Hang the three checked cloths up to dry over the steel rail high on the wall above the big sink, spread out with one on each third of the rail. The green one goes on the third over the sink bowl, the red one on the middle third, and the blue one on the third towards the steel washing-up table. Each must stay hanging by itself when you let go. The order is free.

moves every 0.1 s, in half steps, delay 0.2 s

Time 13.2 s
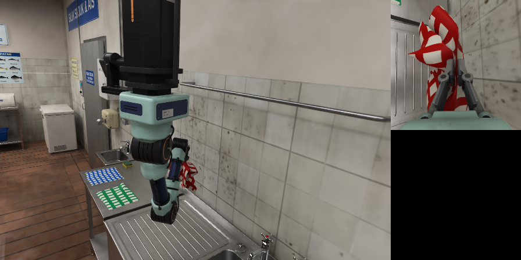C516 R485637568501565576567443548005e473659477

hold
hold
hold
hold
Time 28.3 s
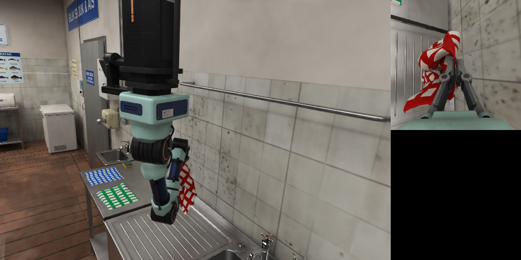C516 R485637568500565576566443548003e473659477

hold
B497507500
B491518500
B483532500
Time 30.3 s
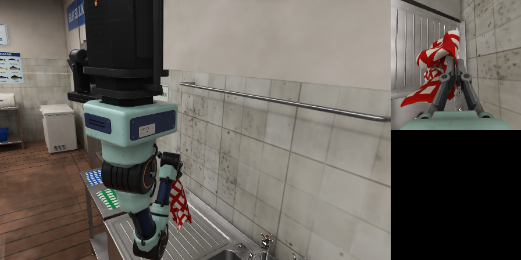C516 R479638520500565576566443548003e467659428

hold
hold
hold
hold
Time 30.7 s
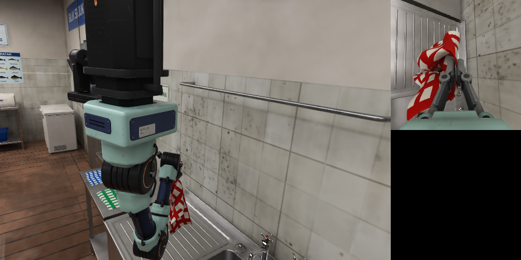C516 R479638519500565576566443548003e467659428

hold
hold
hold
R514480503503500497500
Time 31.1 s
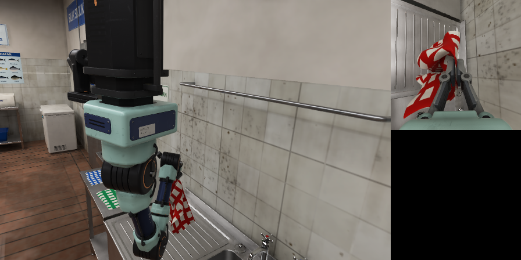C516 R479638519500565576566443548003e467659428

R531458506506500492500
R551432510509500486500
R561418511510500485500
R566410511512500483500
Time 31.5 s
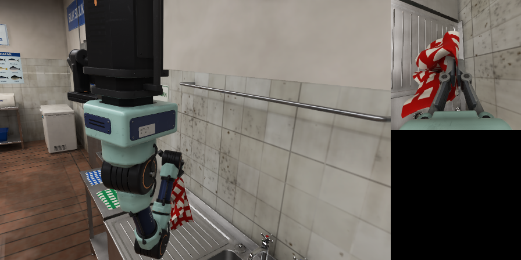C516 R483632520503563578564439547003e470657433

R565410507512500483500
R564408503513500482500
R564406500513502482500
R564404494513502482500
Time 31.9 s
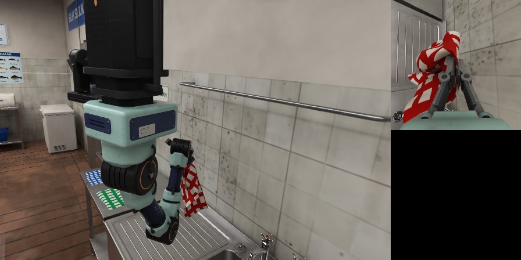C516 R496613522509555583556428541003e480649444

R561406489515500483500
R558406480513500482500
R554406473513500482500
R549406467512500483500
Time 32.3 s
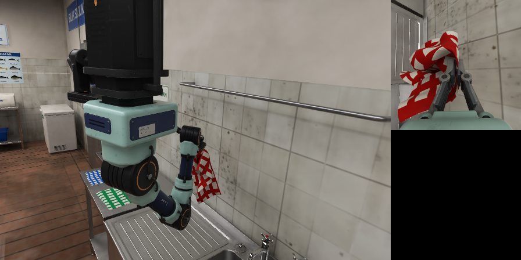C516 R510593520516545588546418534003e492639452

R546404461515500483500
R539402466515500483500
R535398467517500483500
R529394475516500485500
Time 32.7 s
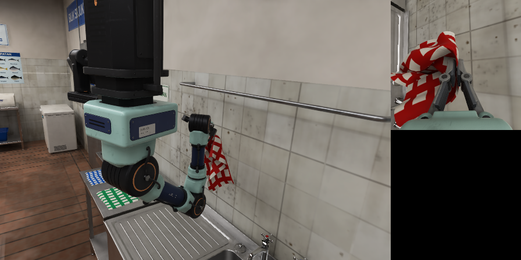C516 R519574513521535591536410526003e505628455

R522392479514498486500
R517388486514498486500
R514388489513498488500
R512390492510500488500
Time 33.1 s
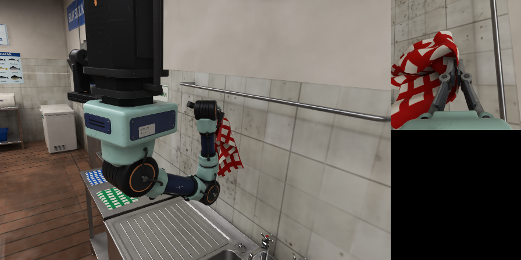C516 R525551508523523595526405517003e517612457

R509390495509500489500
R504388499507502490500
R503388500507502490500
R503388500504502490500
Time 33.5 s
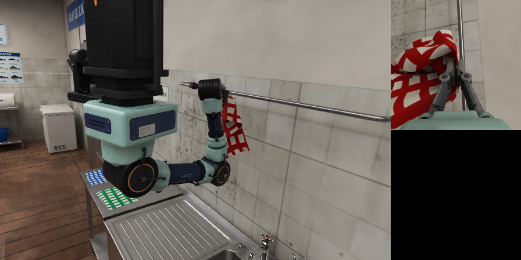C516 R527528506524515596518402511003e523592460

R504388502504504490500
R501388501504504490500
R501390501507502490500
R503386500509500489500
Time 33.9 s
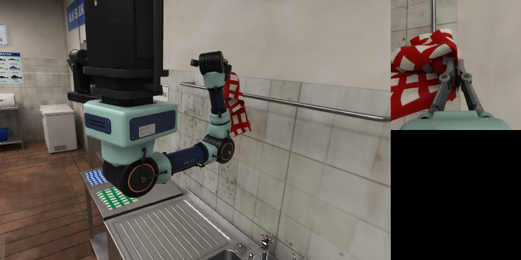C516 R528505507527511596511401508003e523571461

R504386502509500489500
R511392509509502492500
R521394516507502493500
R539404529
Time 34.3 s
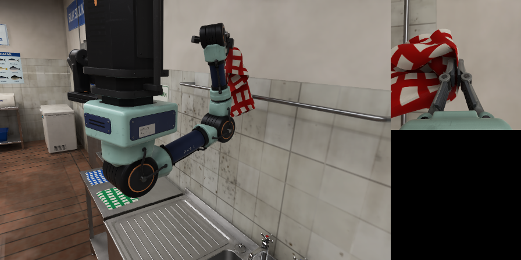C516 R528481507527505596504400504003e521551459

R557422539
R574444551501500501500
R584466558500502506500
R589484564498502507500
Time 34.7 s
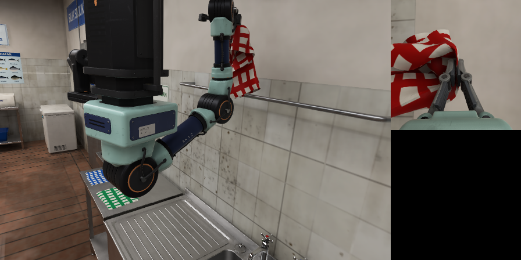C516 R538462514527504596503400503003e518535453

R589494564500502508500
R575502553507506504500
R559502538513508502500
R536504523511506500500
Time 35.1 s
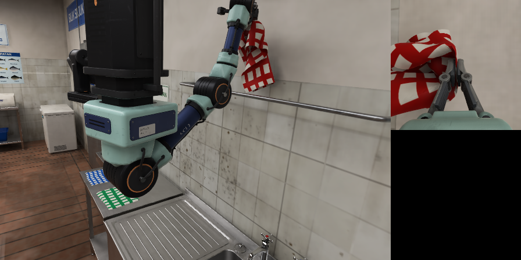C516 R555459527527507596509400505003e513522447

R514500509
hold
R501500501501502499500
hold
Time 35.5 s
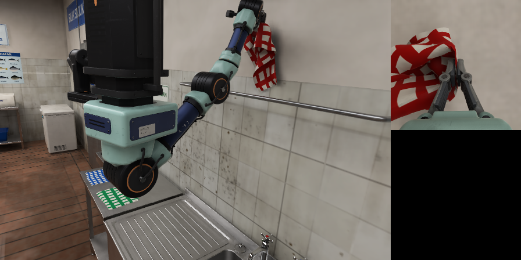C516 R561459530530502595509400499003e513522447

hold
hold
hold
hold
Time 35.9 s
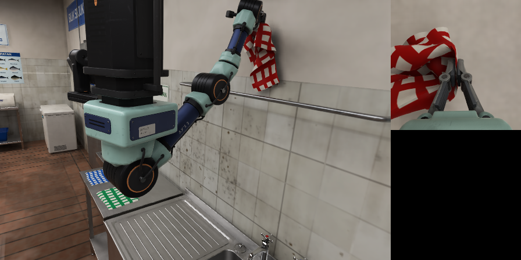C516 R561459530530501595508400499003e513523447

R500500503
hold
hold
hold
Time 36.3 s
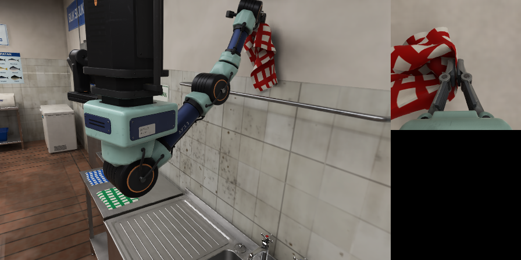C516 R561459531530501595508400499003e513523447

hold
hold
hold
hold
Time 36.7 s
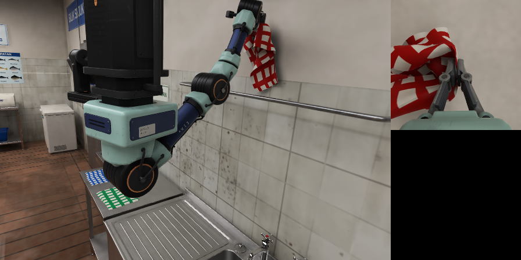C516 R561459531530501595508400499003e513523447

hold
hold
hold
hold
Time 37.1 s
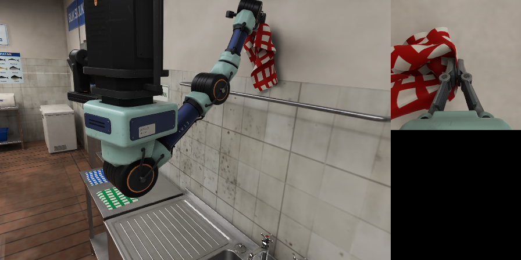C516 R561459531530501595508400499003e513523447

hold
hold
hold
hold
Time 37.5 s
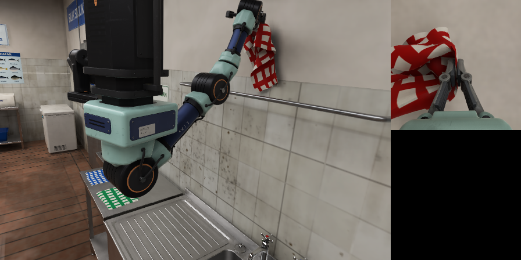C516 R561459531530501595508400499003e513523447

R497522497497498503500
R493546496493498507500
R490574493488498511500
R486588491486498514500
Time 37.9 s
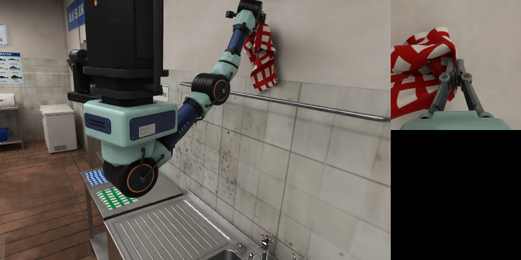C516 R561462530530503595510400500003e516528450

R485598490483496514500
R482600487481496515500
R474590481483496517500
R461580474481496518500
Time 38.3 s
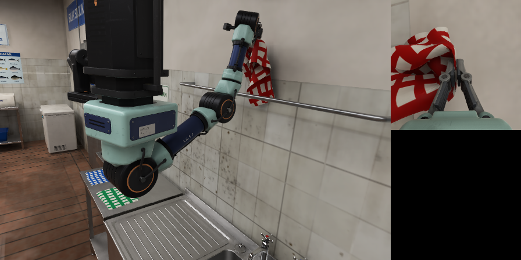C516 R558478529528513595517402509003e521541454

R448560463483498519500
R439544456484498518500
R436536453490496518500
R442538459494494520500
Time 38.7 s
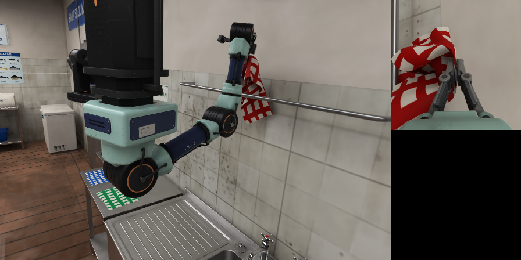C516 R549495522524528593530407520003e524554457

R465552475495492521500
R489566494494492520500
R512570510491494517500
R524568519491498514500
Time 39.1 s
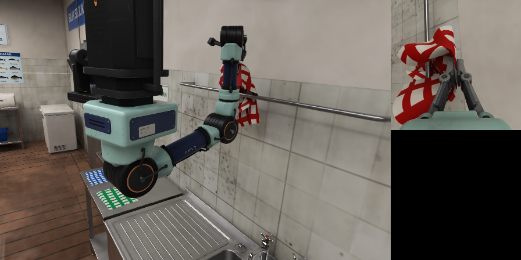C516 R539504515516534593541412525003e526562457

R524566516491500511500
R517568512491500511500
R508566506496498510500
R503564503497498508500
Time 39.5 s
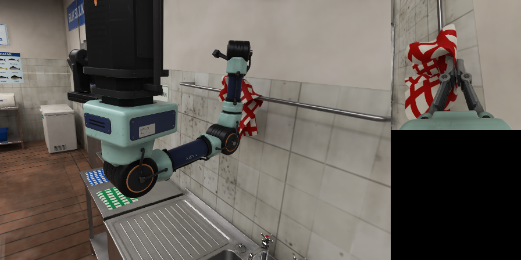C516 R543519518512540591549418530003e527572457

R500564500498498507500
R499562499497498508500
R499550499
R499536499498500504500
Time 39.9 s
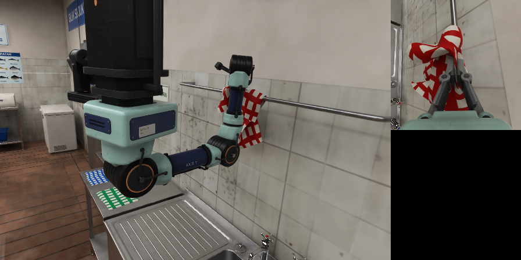C516 R544532519508542590553422532003e528584456

R500522500
hold
hold
hold
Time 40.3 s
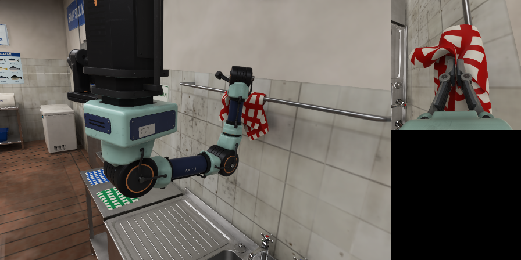C516 R544539518507543590555423533003e527588456

hold
hold
hold
hold
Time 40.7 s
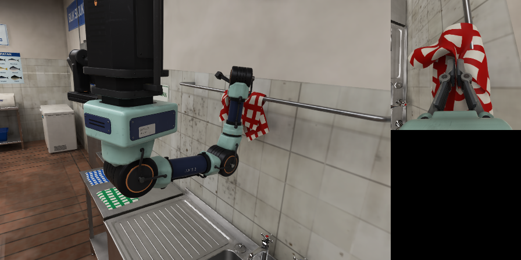C516 R544539518507543590555423533003e527588456

hold
hold
hold
hold
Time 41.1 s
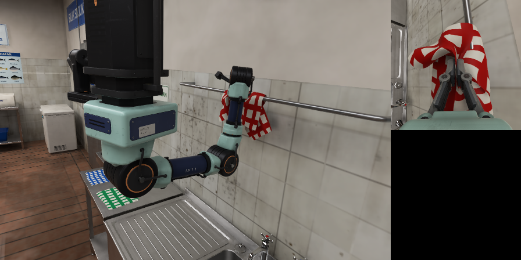C516 R544539518507544590555423533003e527588456

hold
hold
hold
hold
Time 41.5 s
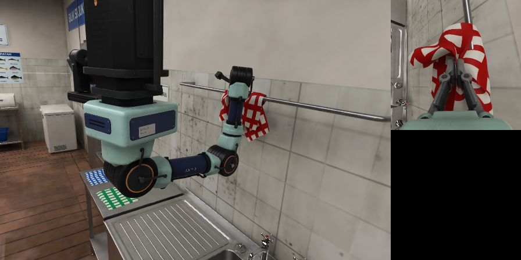C516 R544539518507544590555423533003e527588456

hold
hold
hold
hold
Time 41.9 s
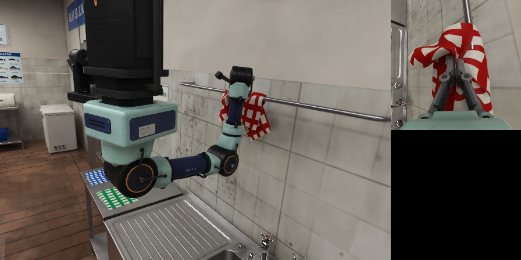C516 R544539518507544590555423533003e527588456

hold
hold
hold
hold
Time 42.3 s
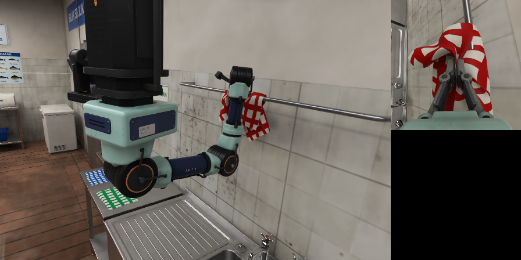C516 R544539518507544590555423533003e527588456

hold
hold
hold
hold
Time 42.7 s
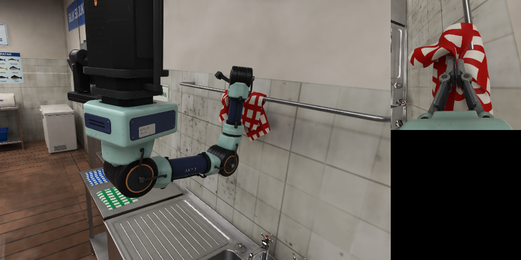C516 R544539518507544590555423533003e527588456

hold
hold
hold
hold
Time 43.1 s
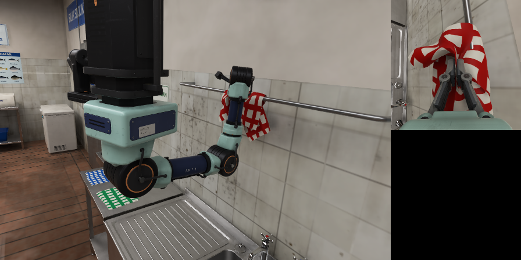C516 R544539518507544590555423533003e527588456

hold
hold
hold
hold
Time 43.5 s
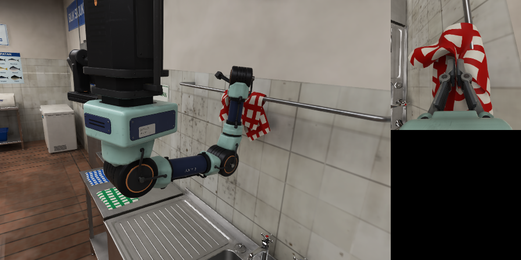C516 R544539518507544590555423533003e527588456

hold
hold
hold
hold
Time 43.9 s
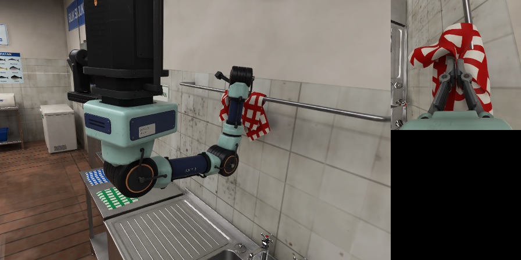C516 R544539518507544590555423533003e527588456

R500500500499500501540
R500500500499500501540
R500500500500500500540
R500500500500500500540
R500500500500500500540
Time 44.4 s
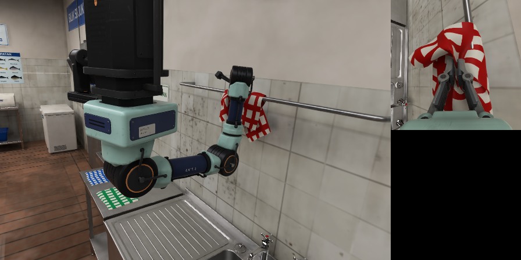C516 R544539518507544590556424533016e527588456

R500500500500500500540
hold
hold
hold
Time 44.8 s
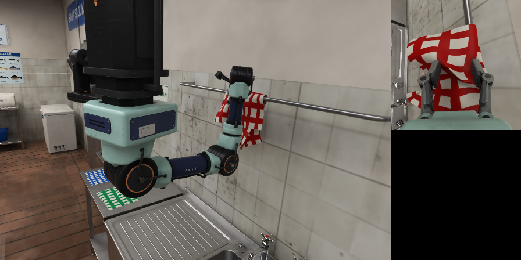C516 R544539518507544590556424533071e527588456

hold
hold
hold
hold
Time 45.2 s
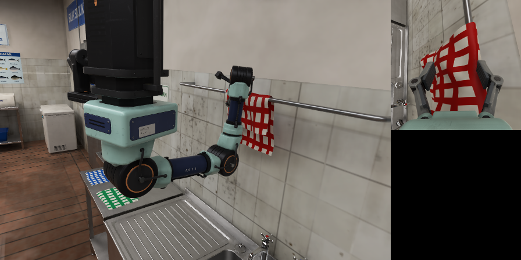C516 R544539518507544590556424533075e527588456

hold
R496506496501498501500
R492516486503498503500
R488532476504498504500
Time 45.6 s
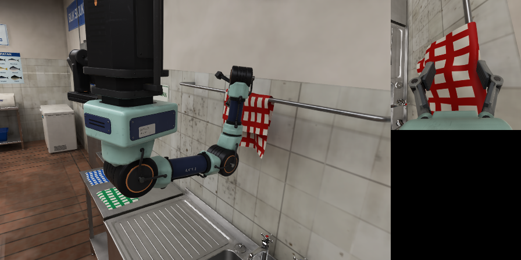C516 R544539518507544590556424533075e527589455

R482544464506496506500
R476556457507496507500
R471562455506496506500
R466568458504496504500
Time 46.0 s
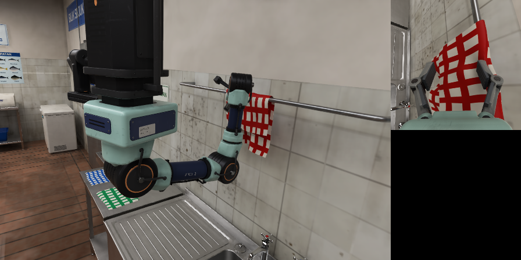C516 R541546512504541591557424531075e528600450

R461572460503498500500
R458572462503498497500
R465560470503498497500
R476542481502498496500
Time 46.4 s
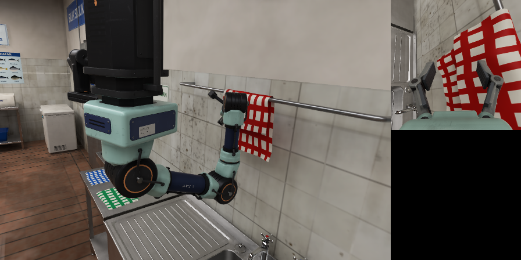C516 R533560504502537593558424529075e524617444

R489520491
hold
R500500500499500501500
hold
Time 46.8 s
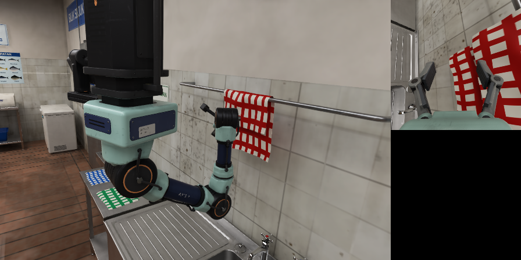C516 R529567500503536593556422528075e522623442

hold
hold
hold
hold
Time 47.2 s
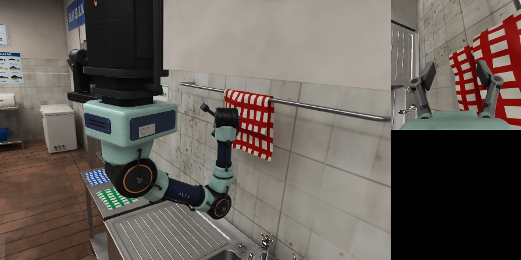C516 R529567500502536593556423529075e522623442

hold
hold
hold
hold
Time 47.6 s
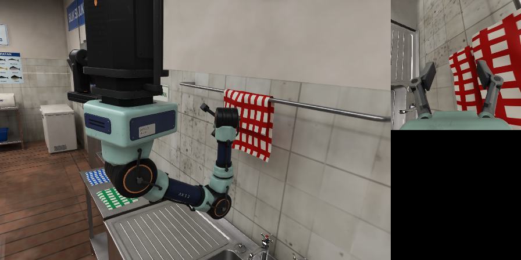C516 R529567500502536593556423529075e522623442

hold
hold
hold
R483514508500500503485
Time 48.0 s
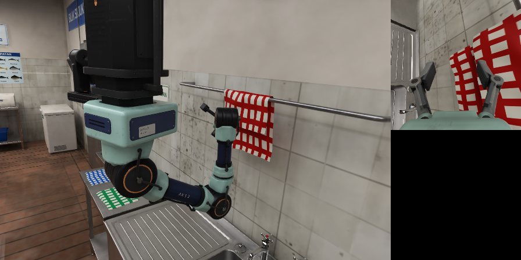C516 R529567500502536593556423529075e522623442

R461530515500498506500
R439546523498498510500
R426558529497498511500
R419564531495498513500
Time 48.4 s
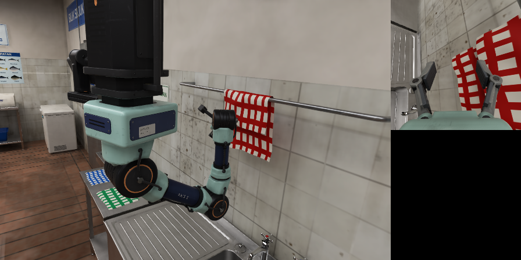C516 R524572502501536593558424529064e516628444

R416568531493498513500
R419564531491498511500
R416566533490498512500
R416566531487498512500
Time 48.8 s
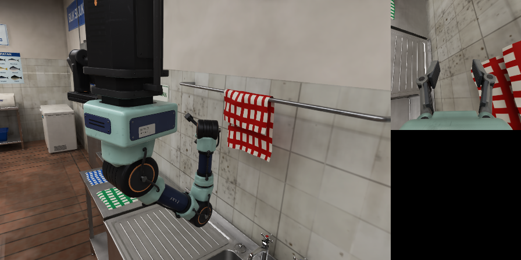C516 R507585509497540592564431532060e500639447

R417566529486500511500
R417566529483500511500
R416566531481500509500
R419564531484500510500
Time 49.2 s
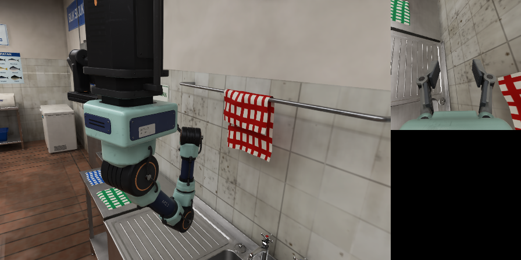C516 R490599516493547588570439538060e483646448

R420564529488498511500
R417566529490498512500
R417566529490498512500
R416566531490500512500
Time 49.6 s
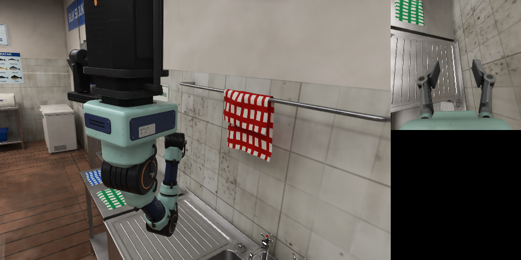C516 R473612522488555582574449545060e471651445

R417566529490500512500
R419564531491498511500
R416564531493498513500
R419562531491500514500
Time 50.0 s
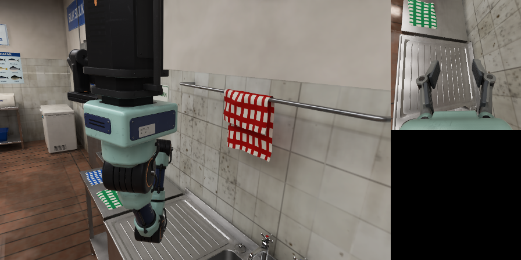C516 R455626529483560578578460548060e462654440

R419564531490500512500
R419564531491498511500
R417564529491498514500
R420562529491498514500
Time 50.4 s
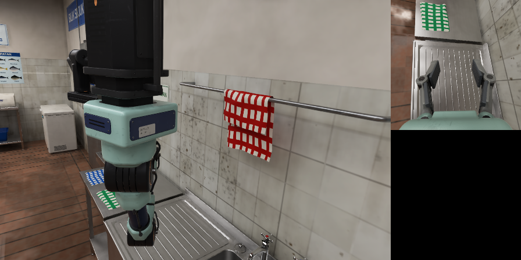C516 R438640535478564573580470551060e455655438

R420562532491500514500
R419564531491500514500
R417564532491498514500
R419562531493498513500
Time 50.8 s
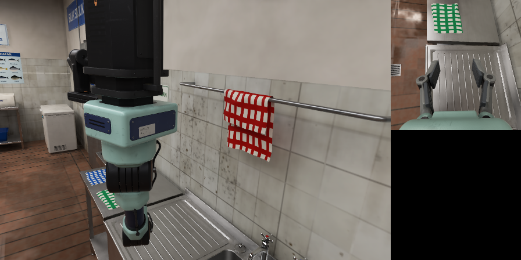C516 R421653542472567569583481553060e451654439

R419560531493500513500
R419562531490500512500
R421560531490498512500
R433550528493498513500
